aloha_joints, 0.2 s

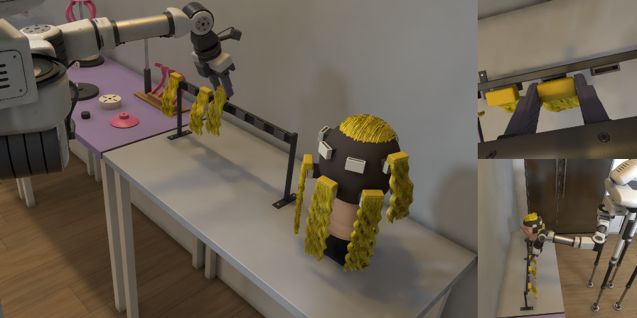R joints -73 93 85 84 95 71 -17, 830 306 258, 42 3 -91, 8 -100 0, 39. Torso joints 688. Base. Camera 92 -644 739, 56 66 -50, 78 -62 6
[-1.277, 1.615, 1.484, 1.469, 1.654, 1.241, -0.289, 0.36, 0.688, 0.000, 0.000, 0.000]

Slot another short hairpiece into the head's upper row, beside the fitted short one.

[-1.280, 1.652, 1.478, 1.569, 1.657, 1.276, -0.426, 0.27, 0.688, 0.000, 0.000, 0.000]
